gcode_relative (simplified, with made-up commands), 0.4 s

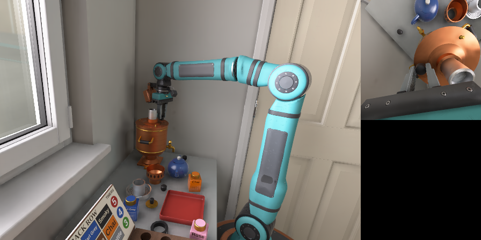R 605 0 242, 0 0 -100, -1 100 0, 25. Camera -66 806 558, 54 -79 -30, -81 -58 8

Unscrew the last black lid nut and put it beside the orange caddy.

G91 G1 X0.0 Y-0.8 Z0.1 A0.4 B0.0 C47.9 S0.0
